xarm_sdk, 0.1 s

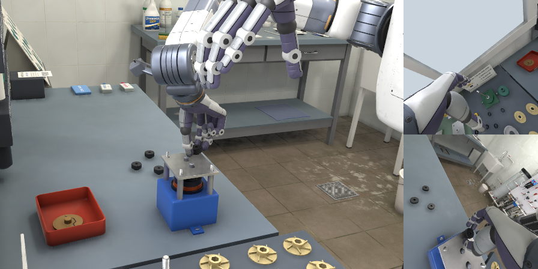R 484 -225 138, 0 0 -100, -82 -57 0, 29, tips 14 25 124, 24 69 125, 6 69 125, -10 40 66, -22 39 60. L 572 116 391, 0 0 -100, -100 0 0, 96, tips 15 12 123, 21 -106 124, 4 -106 125, -13 -107 122, -28 -104 102. Base. Camera 819 528 505, -39 -84 -38, -92 39 6
right.set_servo_cartesian([484.4, -225.4, 137.8, -179.8, 0.2, -55.2])
right.set_gripper_position(259)
right.move_thumb(14.4, 24.8, 123.9)
right.move_index(23.6, 68.9, 125.4)
right.move_middle(5.8, 69.2, 125.3)
right.move_ring(-9.8, 39.9, 66.1)
right.move_little(-21.6, 39.1, 59.8)
left.set_servo_cartesian([572.4, 115.7, 390.5, 180.0, 0.0, -90.0])
left.set_gripper_position(850)
left.move_thumb(15.1, 12.0, 123.1)
left.move_index(21.1, -105.7, 124.2)
left.move_middle(4.0, -106.2, 125.3)
left.move_ring(-12.5, -106.9, 121.5)
left.move_little(-28.1, -104.4, 102.2)
base.move(0.0, 0.0, 0.0)

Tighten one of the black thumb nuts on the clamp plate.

right.set_servo_cartesian([484.0, -224.9, 138.0, -180.0, -0.3, -27.2])
right.set_gripper_position(264)
right.move_thumb(14.5, 24.7, 123.9)
right.move_index(23.5, 68.9, 125.4)
right.move_middle(5.8, 69.1, 125.3)
right.move_ring(-9.8, 39.9, 65.4)
right.move_little(-21.4, 39.1, 59.8)
left.set_servo_cartesian([572.1, 116.0, 390.7, 180.0, -0.1, -90.0])
base.move(0.0, -0.1, 0.0)
